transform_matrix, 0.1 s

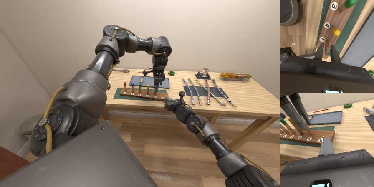R 593 353 33, 45 83 -33, 88 -47 0, 0. L 566 443 75, 0 1 -100, 68 73 1, 23. Camera 103 64 534, 49 58 -65, 76 -64 0
right matrix: 0.157 0.881 0.447 0.593 0.286 -0.474 0.833 0.353 0.945 -0.003 -0.326 0.033; gripper: 0.000
left matrix: -0.734 0.679 0.002 0.566 0.679 0.734 0.006 0.443 0.003 0.006 -1.000 0.075; gripper: 0.023

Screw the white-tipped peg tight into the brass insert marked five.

right matrix: 0.166 0.880 0.445 0.594 0.302 -0.475 0.826 0.353 0.939 -0.003 -0.345 0.026
left matrix: -0.967 0.257 0.001 0.567 0.257 0.967 0.001 0.444 -0.001 0.001 -1.000 0.074
